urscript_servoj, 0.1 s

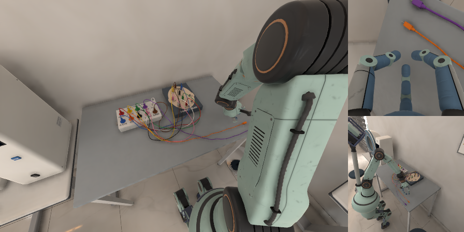R joints 26 16 126 -69 31 -51, 321 -320 73, 0 -61 -80, 4 80 -60, 24, tips 0 -20 147, 17 10 146, -17 10 146. Torso joints 208. Base. Head -22 52. Camera 46 182 629, 57 -23 -79, -37 -93 0
servoj([0.4520, 0.2724, 2.1911, -1.2026, 0.5434, -0.8920])
rq_move(213)
set_thumb([0.000, -0.020, 0.147])
set_index([0.017, 0.010, 0.146])
set_middle([-0.017, 0.010, 0.146])
set_torso([0.208])
set_base([0.000, 0.000, 0.0000])
set_head([-0.3823, 0.9084])

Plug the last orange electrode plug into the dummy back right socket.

servoj([0.4522, 0.2915, 2.2549, -1.4286, 0.5784, -0.6850])
rq_move(212)
set_base([0.000, 0.000, -0.0001])
